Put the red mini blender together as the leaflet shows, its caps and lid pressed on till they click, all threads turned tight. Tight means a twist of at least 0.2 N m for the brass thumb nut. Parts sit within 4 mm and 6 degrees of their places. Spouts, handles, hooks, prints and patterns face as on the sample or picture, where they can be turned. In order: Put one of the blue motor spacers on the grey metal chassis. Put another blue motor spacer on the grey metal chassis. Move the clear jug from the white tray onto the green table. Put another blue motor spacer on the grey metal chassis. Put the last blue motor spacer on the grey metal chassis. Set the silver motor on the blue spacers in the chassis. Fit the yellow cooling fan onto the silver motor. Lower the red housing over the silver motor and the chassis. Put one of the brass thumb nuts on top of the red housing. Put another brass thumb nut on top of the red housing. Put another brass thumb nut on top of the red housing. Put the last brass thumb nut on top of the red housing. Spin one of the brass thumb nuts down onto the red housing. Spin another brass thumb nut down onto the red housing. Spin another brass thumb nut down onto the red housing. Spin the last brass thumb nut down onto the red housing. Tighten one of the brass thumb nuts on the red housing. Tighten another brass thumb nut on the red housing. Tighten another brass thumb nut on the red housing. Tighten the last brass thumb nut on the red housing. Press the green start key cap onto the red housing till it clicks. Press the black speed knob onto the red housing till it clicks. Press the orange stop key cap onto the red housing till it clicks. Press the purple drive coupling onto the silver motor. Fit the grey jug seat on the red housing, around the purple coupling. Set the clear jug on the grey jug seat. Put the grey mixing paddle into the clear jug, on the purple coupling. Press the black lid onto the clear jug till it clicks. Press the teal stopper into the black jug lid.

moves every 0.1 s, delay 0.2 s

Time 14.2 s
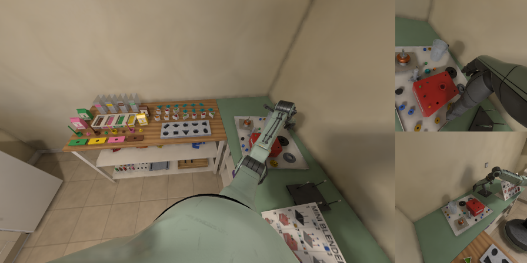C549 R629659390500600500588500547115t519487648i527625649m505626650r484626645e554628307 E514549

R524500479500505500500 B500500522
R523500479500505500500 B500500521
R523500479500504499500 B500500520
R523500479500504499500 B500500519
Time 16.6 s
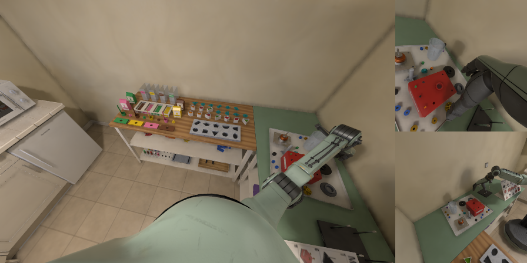C549 R674659342500600500598500518115t519487648i527625649m505626650r484626645e575625288 E514549

R506500491 B500500506
R505500492500501499500 B500500505
R505499493 B500500504
R504500494500501500500 B500500503
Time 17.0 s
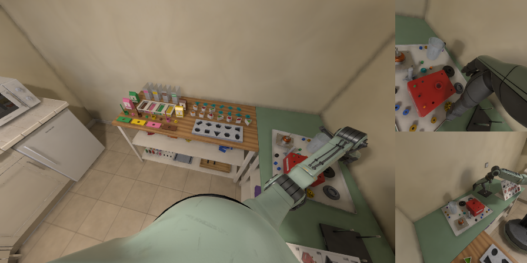C549 R676659338500600500599500516115t519487648i527625649m505626650r484626645e576624286 E514549

R503500495 B500500502
R502500495500501500500 B500500502
R502500496
R503500494500501500500
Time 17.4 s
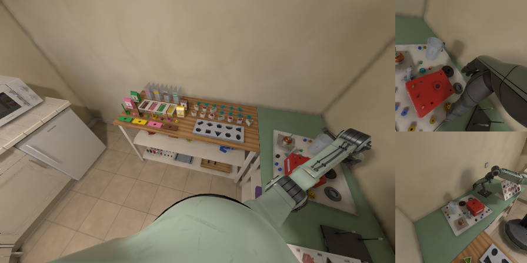C549 R678659335500600500599500514115t519487648i527625649m505626650r484626645e577624285 E514549

R504499492500501500500
R502499493500501500500 B501500500
R500500496 B502500500
R499501498 B503500500
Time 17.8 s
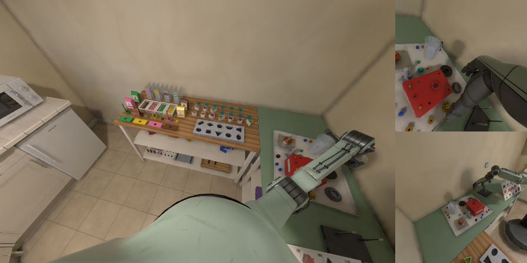C549 R680659332500600500599500513115t519487648i527625649m505626650r484626645e577624284 E514549

R499500498 B504500499
R499500496 B504500499
R499500495 B505500500
R499500494 B505500500
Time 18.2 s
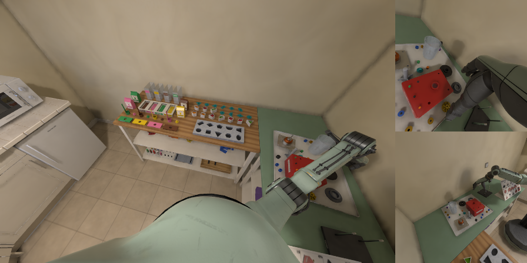C549 R679659331500600500599500513115t519487648i527625649m505626650r484626645e577625283 E514549

R499499494 B506500500
R498500494 B507500500
R498500494 B507500500
R498500494 B508500500
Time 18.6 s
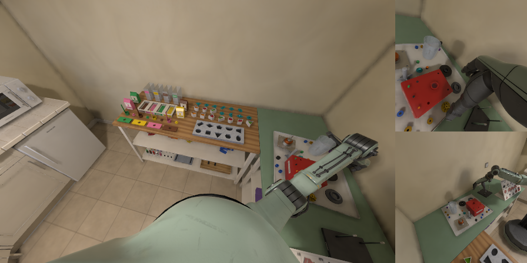C549 R679659329500600500599500513115t519487648i527625649m505626650r484626645e577626281 E514549

R498500492 B508500500
R498500491 B509500500
R497500491 B510500500
R497500490 B510500500
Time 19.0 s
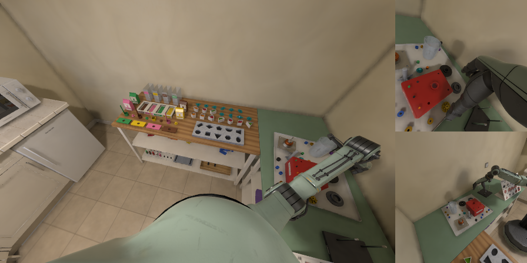C549 R678659325500600500599500513115t519487648i527625649m505626650r484626645e576628279 E514549

R497500490 B510500500
R498500489 B511500500
R498500488 B512500500
R497500488 B513500500
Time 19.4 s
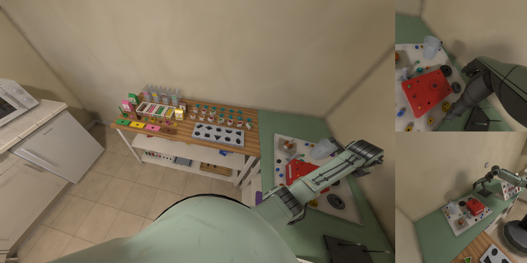C549 R677659321500600500599500513115t519487648i527625649m505626650r484626645e575631277 E514549

R496500488 B513500500
R496500488 B513500500
R497500487 B513500500
R497500486 B514500500
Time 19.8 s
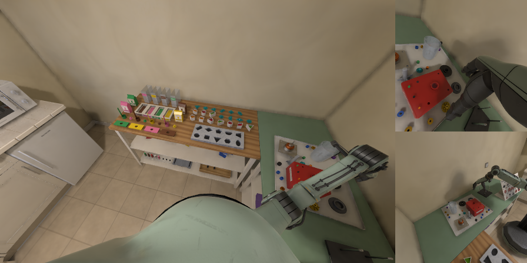C549 R676659315500600500599500513115t519487648i527625649m505626650r484626645e573634274 E514549

R496500486 B514500500
R496500486 B515500500
R496500486 B515500500
R497500486 B516500500
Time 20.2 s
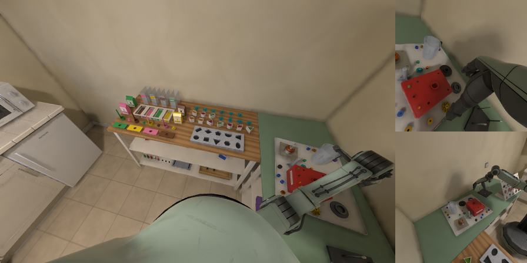C549 R674659309500600500599500513115t519487648i527625649m505626650r484626645e572637271 E514549

R497500485 B516500500
R496500484 B516500500
R496500484 B516500500
R496500484 B516500500
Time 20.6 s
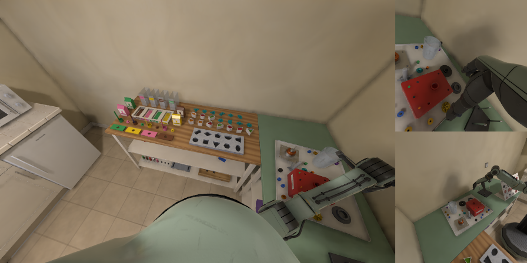C549 R673659303500600500599500513115t519487648i527625649m505626650r484626645e571639267 E514549

R496500484 B517500500
R495500484 B517500500
R496500484 B517500500
R496500484 B517500500
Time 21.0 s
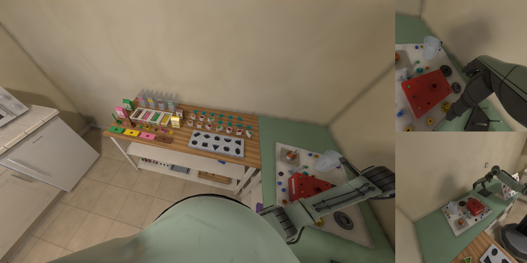C549 R671659296500600500599500513115t519487648i527625649m505626650r484626645e569642263 E514549

R496500483 B517500500
R496500483 B517500500
R496499483 B517500500
R495499484 B518500500
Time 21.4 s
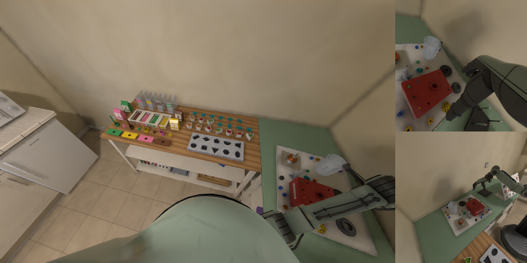C549 R669659288500600500599500513115t519487648i527625649m505626650r484626645e567644260 E514549

R495500483 B518500500
R496501484 B517500500
R496500484 B517500500
R496500482 B517500500
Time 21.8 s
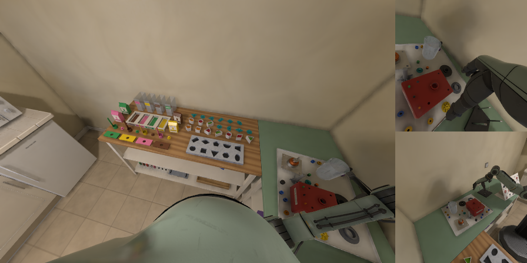C549 R667659281500600500599500513115t519487648i527625649m505626650r484626645e566646256 E514549

R496500483 B517500500
R496500484 B517500500
R496499484 B517500500
R496500485 B517500500
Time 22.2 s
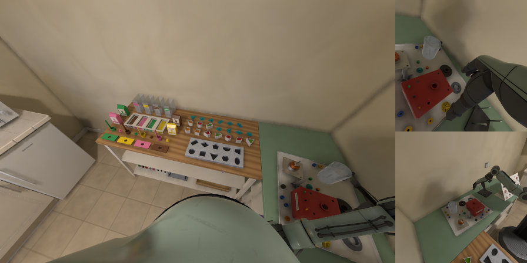C549 R665659273500600500599500513115t519487648i527625649m505626650r484626645e564648253 E514549

R496500484 B516500500
R496500485 B516500500
R496500484 B516500500
R496500485 B516500500
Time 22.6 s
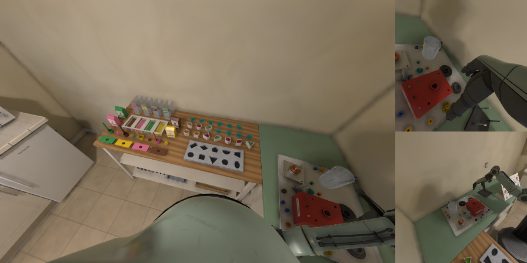C549 R664659266500600500599500513115t519487648i527625649m505626650r484626645e563649249 E514549

R496500486 B515500500
R496500486 B515500500
R497499486 B514500500
R497499486 B514500500
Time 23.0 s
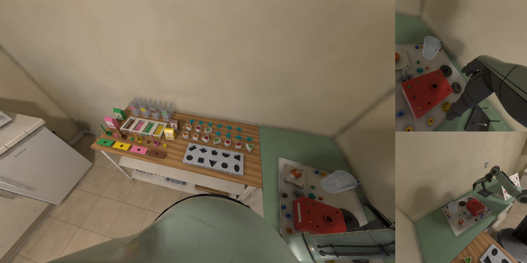C549 R662659260500600500599500513115t519487648i527625649m505626650r484626645e562650246 E514549

R496500486 B514500500
R496501487 B513500500
R497500488 B513500500
R497500488 B513500500
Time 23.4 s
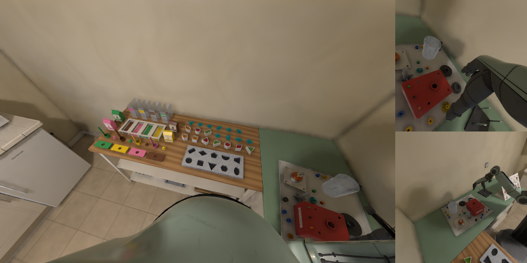C549 R661659254500600500599500513115t519487648i527625649m505626650r484626645e561651244 E514549

R497500488 B512500500
R497500489 B511500500
R497499490 B511500500
R498499490 B510500500
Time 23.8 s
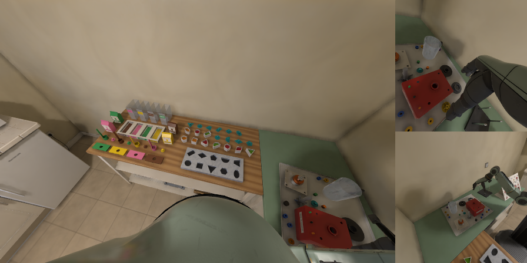C549 R659659248500600500599500513115t519487648i527625649m505626650r484626645e560652241 E514549

R498500491 B510500500
R498500491 B509500500
R498500492 B509500500
R498500492 B508500500
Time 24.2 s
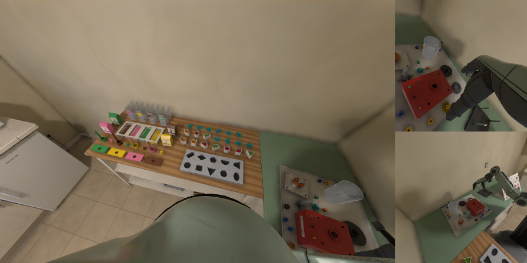C549 R658659244500600500599500513115t519487648i527625649m505626650r484626645e559652239 E514549

R498500492 B508500500
R498500493 B507500500
R498500494 B506500500
R498500495 B505500500
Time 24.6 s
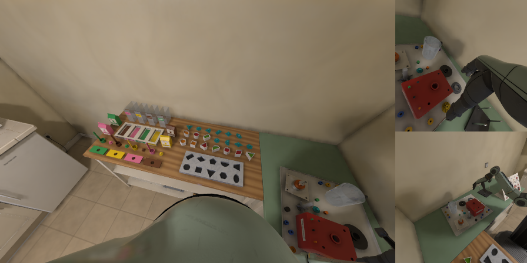C549 R658659240500600500599500513115t519487648i527625649m505626650r484626645e559652238 E514549

R498500495 B505500500
R499500496 B504500500
R499500497 B504500500
R499500497 B503500500
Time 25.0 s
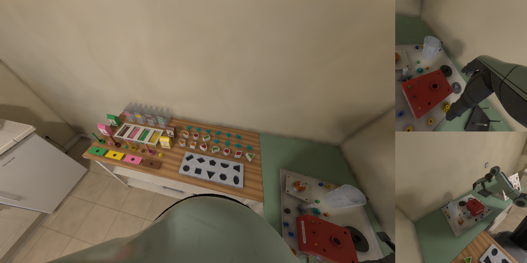C549 R657659239500600500599500513115t519487648i527625649m505626650r484626645e559652237 E514549

R499500497 B502500500
B501500500
hold
B501500500
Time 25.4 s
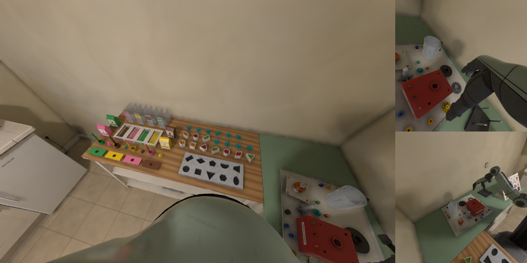C549 R657659237500600500599500513115t519487648i527625649m505626650r484626645e558652236 E514549

R499499500
B501500498
R499500500 B500500497
B501500496
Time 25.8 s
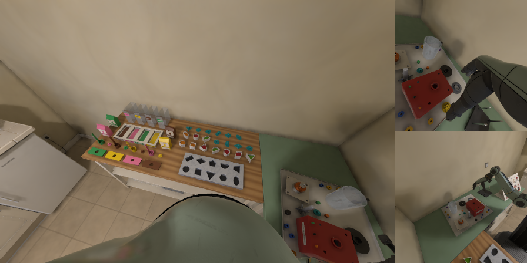C549 R656659237500600500599500513115t519487648i527625649m505626650r484626645e558653236 E514549

R499500501500499500500 B501500495
R499500503 B501500493
R499500504500499500500 B501500492
R499500505500499500500 B502500492
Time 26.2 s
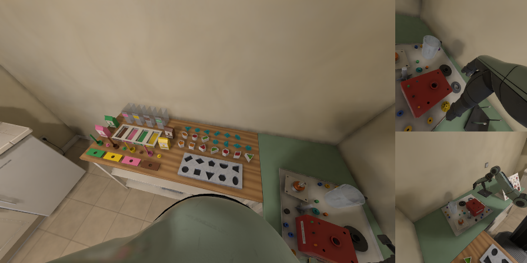C549 R656659238500600500599500513115t519487648i527625649m505626650r484626645e558653237 E514549

R499500506500498500500 B502500491
R498500507 B502500490
R498499507500499500500 B502500489
R498499508500498500500 B503500488
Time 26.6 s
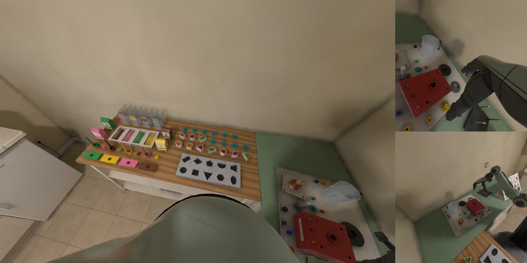C549 R656659240500600500599500516115t519487648i527625649m505626650r484626645e558653237 E514549

R498500509500497500500 B503500487
R498500510 B503500486
R497500511501498500500 B503500485
R497500512501497500500 B504500484
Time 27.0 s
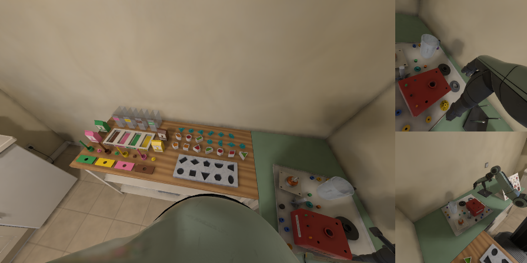C549 R655659244500600500598500519115t519487648i527625649m505626650r484626645e557653239 E514549

R497500512500497500500 B504500484
R496500513500497500500 B503500483
R496500514500496500500 B503500482
R496499514500496500500 B504500481
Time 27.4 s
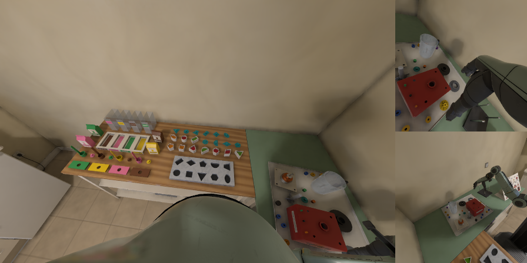C549 R653659249500600500597500522115t519487648i527625649m505626650r484626645e557654240 E514549

R495499514500497500500 B505500481
R494500516500497500500 B505500480
R494501517500496500500 B504500479
R494501516500496500500 B504500479
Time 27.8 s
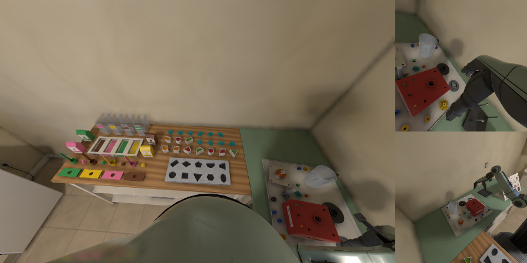C549 R651659255500600500596500528115t519487648i527625649m505626650r484626645e556654243 E514549

R493500516500496501500 B505500478
R493499517500496501500 B505500478
R493499518500496500500 B505500477
R492500518501495500500 B505500477
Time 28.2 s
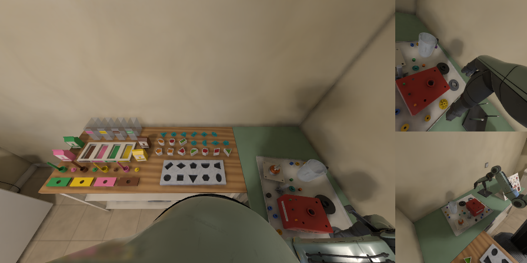C549 R649659263500600500594500533115t519487648i527625649m505626650r484626645e555655245 E514549

R492500518501495500500 B505500476
R491500519500495500500 B505500476
R490500518500495500500 B505500476
R490500519500496500500 B505500476
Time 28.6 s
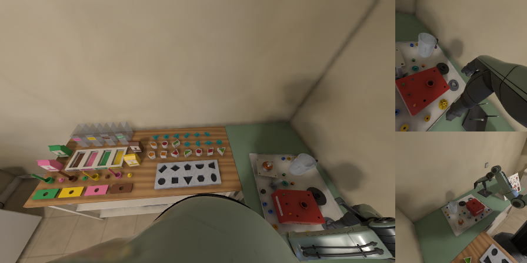C549 R645659271500600500592500540115t519487648i527625649m505626650r484626645e553656247 E514549

R490500519500496500500 B506500475
R489500519500495500500 B506500475
R489500519501495500500 B505500475
R489500519501495501500 B505500476
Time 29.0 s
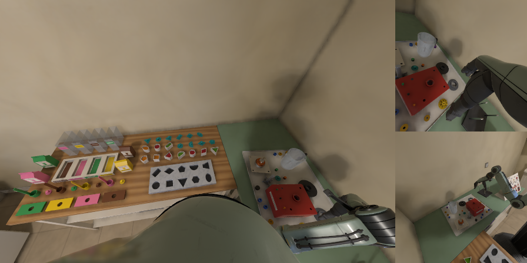C549 R641659279500600500589500546115t519487648i527625649m505626650r484626645e551657250 E514549

R488500518500495501500 B505500475
R488500518500495500500 B505500475
R487500518500495500500 B506500475
R486500518500495500500 B506500476
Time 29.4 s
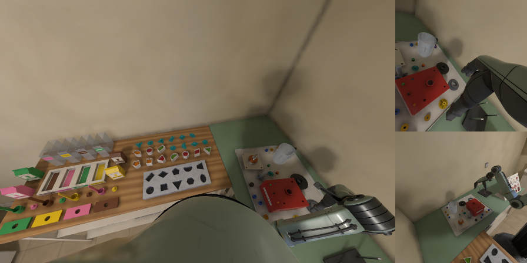C549 R635659287500600500585500553115t519487648i527625649m505626650r484626645e549657253 E514549

R487500518500495500500 B505500476
R487500517500495500500 B505500476
R486499516500495500500 B505500476
R486500516501495500500 B505500476
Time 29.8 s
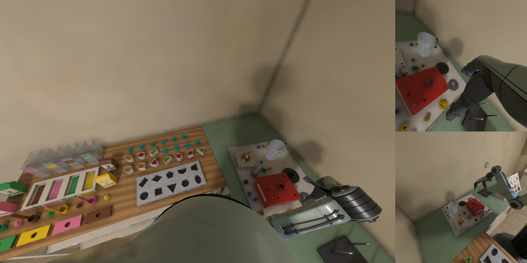C549 R630659295500600500580500559115t519487648i527625649m505626650r484626645e546658255 E514549

R486500516501495501500 B505500477
R486500516500495501500 B505500477
R486500516500496500500 B505500478
R486500515500496500500 B505500478
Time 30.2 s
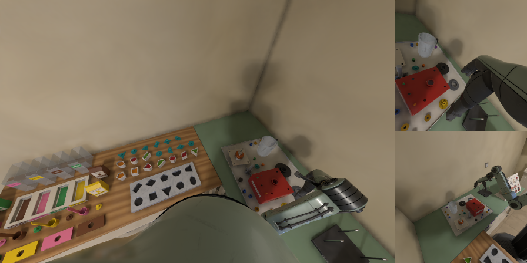C549 R624659302500600500576500565115t519487648i527625649m505626650r484626645e544659257 E514549

R486500514500495500500 B505500479
R486500514500495500500 B504500479
R486500513500496500500 B504500480
R486500512500496501500 B504500480
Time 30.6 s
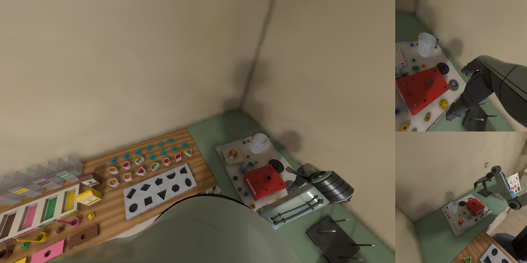C549 R617659309500600500571500571115t519487648i527625649m505626650r484626645e541660259 E514549

R486500512501496501500 B504500481
R487500512501496500500 B504500482
R487500511500496500500 B504500483
R487499510500497500500 B504500483
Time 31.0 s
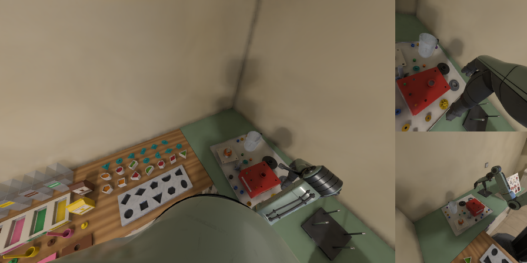C549 R611659314500600500566500575115t519487648i527625649m505626650r484626645e539661260 E514549

R488499510500497500500 B504500484
R489500509500497500500 B503500485
R488500509500496500500 B503500486
R489500508500497501500 B503500487
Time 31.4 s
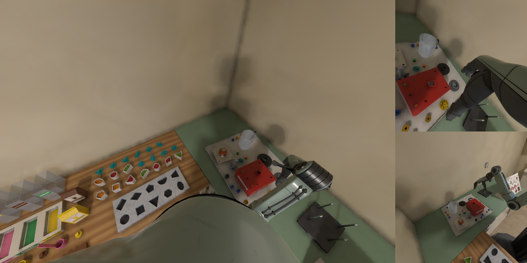C549 R606659319500600500563500578115t519487648i527625649m505626650r484626645e537661262 E514549

R490500507500497501500 B503500488
R490500507500497500500 B502500489
R491500507500498500500 B502500490
R492500506500498500500 B502500491
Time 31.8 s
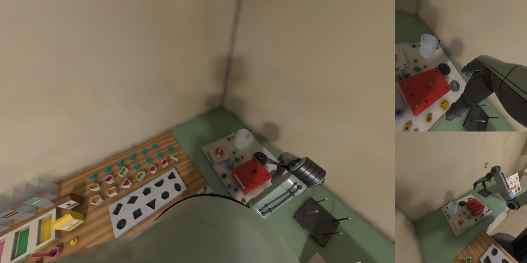C549 R601659322500600500559500581115t519487648i527625649m505626650r484626645e535662263 E514549

R492500505500498500500 B502500492
R493500505500498500500 B502500493
R494500504500498500500 B501500494
R495500504 B501500495
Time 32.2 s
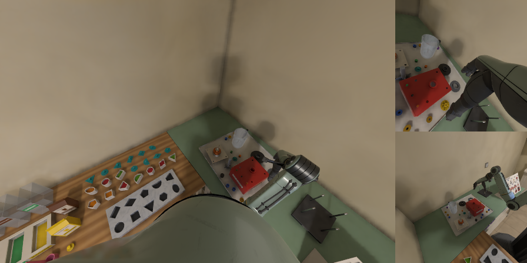C549 R597659325500600500556500583115t519487648i527625649m505626650r484626645e534662263 E514549

R495500503501499500500 B501500496
R496499503 B501500497
R497500503500499500500
R498500502 B500500499
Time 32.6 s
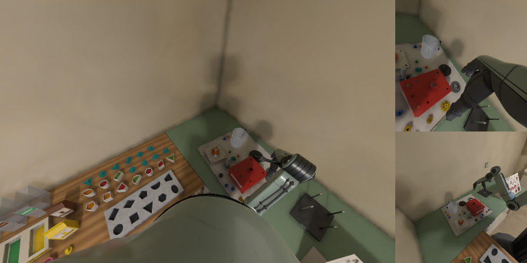C549 R595659327500600500554500584115t519487648i527625649m505626650r484626645e533662263 E514549

R498500501
hold
R499500501500499500500
R499500501
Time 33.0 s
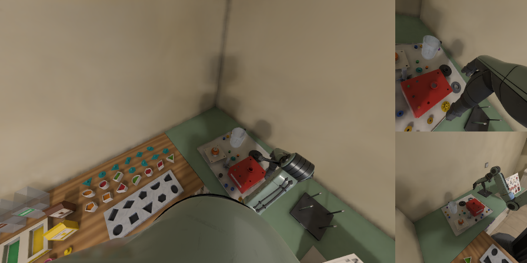C549 R594659327500600500554500584115t519487648i527625649m505626650r484626645e533662264 E514549

hold
hold
E499500
E486500
E459500
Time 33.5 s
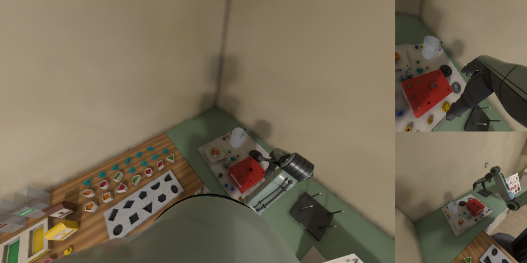C549 R594659328500600500553500585115t519487648i527625649m505626650r484626645e533662264 E514549

E425500
E396500
E381500
E385500
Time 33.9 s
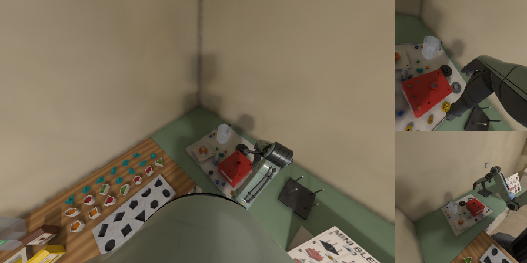C549 R573659344500600500535500594115t519487648i527625649m505626650r484626645e525662269 E502549

E406500
E440500
hold
hold
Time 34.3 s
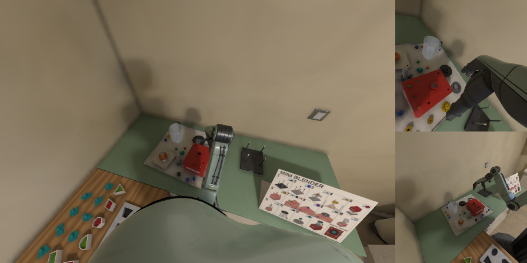C549 R513659365500600500489500599115t519487648i527625649m505626650r484626645e505662276 E475549

hold
hold
hold
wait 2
Rr500499500
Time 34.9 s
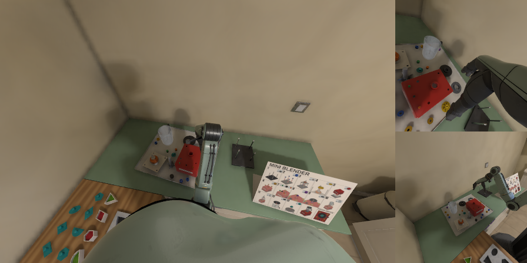C549 R504659365500600500482500598115t519487648i527625649m505626650r484626645e502662277 E471549

Ri501500500m501500500r500479501
Ri503500500m502500500r500444487
Rm503500500r502427452
Rr503451440
Rr502481455
hold
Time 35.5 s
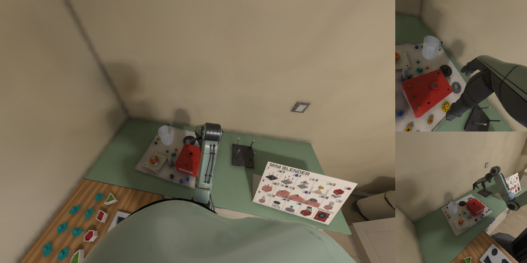C549 R504659365500600500482500598115t519487648i530625649m507626650r484566629e502662277 E471549

Rr500499492
Rt500501500i500496501m500499500r500501495
R498501498500499500500t500505501i500493501m500495500
R496502496500497500500t500508501i501490500m500492500
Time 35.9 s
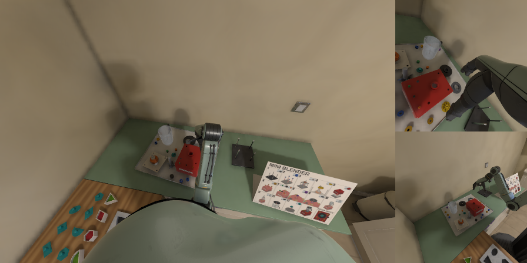C549 R504659365500600500482500598115t519487647i530625649m508626650r486548583e502662277 E471549

R494503494500495499500t500510501i501490500m500490500
R493505493500494499500t500510500i500490500m500489500
R491506491500493499500t500510500i500490500m500489500
R489507490500492499500t500510500i500490500m500489500
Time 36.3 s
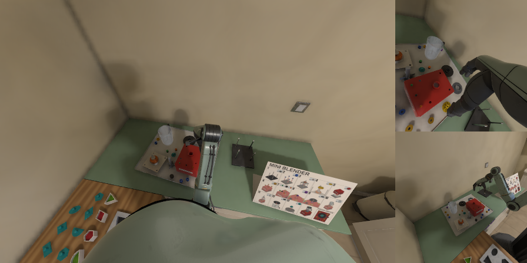C549 R503660364501600500478500598101t520495649i531613650m508618650r486549580e502663275 E471549

R488507489500492500500t500511500i500490500m500490500
R489507489500492500500t500511500i500489500m500490500
R489507489501491499500t500510500i500489500m500489500
R489508489500491499500t500510500i500489500m500489500
